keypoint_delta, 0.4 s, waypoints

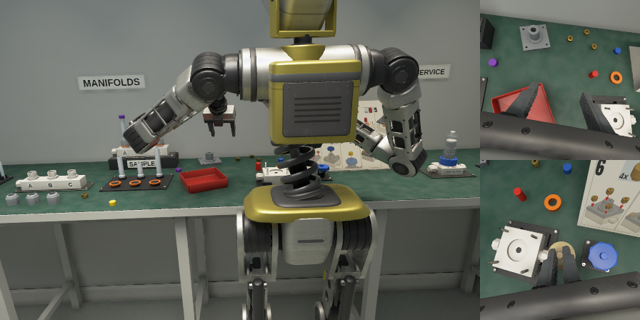R 226 347 1146, -22 85 47, 90 -1 44, 10. L -72 264 1192, 7 84 54, 99 0 -14, 69. Base. Camera 451, -1 30 95, 100 3 0

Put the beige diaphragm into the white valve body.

R424496494479497485465497491 L500500500 B500500500
